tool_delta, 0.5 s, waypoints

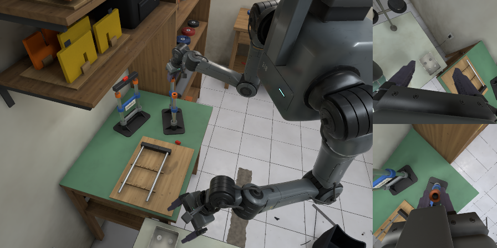R -39 812 1120, -21 94 27, 80 1 60, 28. L 17 775 300, -53 84 -9, -45 -19 87, 94. Base. Camera 1088, 4 73 69, 100 -5 0

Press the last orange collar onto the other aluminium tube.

R495501511500500500472 L500500500 B500500500
